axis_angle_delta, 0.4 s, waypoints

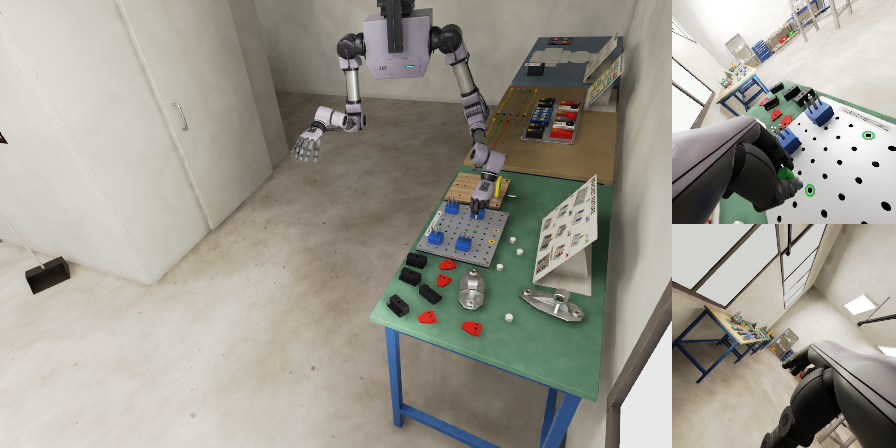R 535 -313 405, 51 -19 -84, 85 -7 53, 96, tips 15 -12 123, 26 105 124, 5 106 125, -16 106 122, -40 102 103. L 439 373 110, 0 -1 -100, -92 39 -1, 10, tips 15 -33 124, 21 -58 125, 5 -58 125, -12 -43 56, -28 -40 51. Base. Camera 1901 277 1152, -75 -29 -60, -26 96 -13

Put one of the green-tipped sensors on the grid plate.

right position: 0.0 0.0 -0.1; rotation: 0.51 0.86 0.04 0.9
left position: 1.4 0.4 -4.4; rotation: 0.11 -0.02 0.99 7.7; gripper: 0.0; thumb: 0.2 -1.8 -0.6; index: -0.1 1.0 -0.4; middle: 0.0 0.9 -0.4; ring: 0.0 0.1 0.1; little: 0.0 0.0 0.0
base: 0.0 0.0 0.0
